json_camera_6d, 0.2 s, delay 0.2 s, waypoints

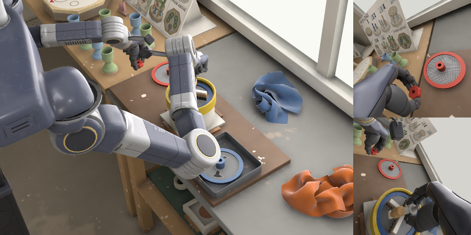R 38 -103 1652, 9 72 69, 22 -69 69, 15, tips 15 31 124, 24 61 124, 6 61 125, -10 43 56, -22 42 51. L -127 -180 1860, 6 72 69, -28 68 -68, 23, tips 15 -27 124, 24 -66 126, 6 -65 125, -10 -40 58, -21 -41 53. Base. Camera 1253, -6 -72 -70
{"right": {"position": [0.038, -0.103, 1.652], "rotation": [-0.972, -0.084, 0.220, 0.216, -0.691, 0.689], "gripper": 0.015, "thumb": [0.015, 0.031, 0.124], "index": [0.024, 0.061, 0.124], "middle": [0.006, 0.061, 0.125], "ring": [-0.010, 0.043, 0.056], "little": [-0.022, 0.042, 0.051]}, "left": {"position": [-0.127, -0.180, 1.860], "rotation": [0.958, 0.150, -0.243, -0.278, 0.682, -0.677], "gripper": 0.023, "thumb": [0.015, -0.027, 0.124], "index": [0.024, -0.066, 0.126], "middle": [0.006, -0.065, 0.125], "ring": [-0.010, -0.040, 0.058], "little": [-0.021, -0.041, 0.053]}, "base": [0.000, 0.000, 0.000]}

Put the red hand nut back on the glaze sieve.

{"right": {"position": [0.038, -0.103, 1.653], "rotation": [-0.972, -0.084, 0.220, 0.216, -0.692, 0.689], "gripper": 0.001, "thumb": [0.017, 0.053, 0.116], "index": [0.021, 0.048, 0.119], "middle": [0.006, 0.052, 0.120], "ring": [-0.010, 0.043, 0.056], "little": [-0.022, 0.042, 0.051]}, "left": {"position": [-0.128, -0.186, 1.853], "rotation": [0.969, 0.125, -0.212, -0.238, 0.688, -0.686], "gripper": 0.008, "thumb": [0.017, -0.043, 0.120], "index": [0.022, -0.055, 0.122], "middle": [0.006, -0.058, 0.122], "ring": [-0.010, -0.040, 0.058], "little": [-0.021, -0.042, 0.051]}, "base": [0.000, 0.000, 0.000]}
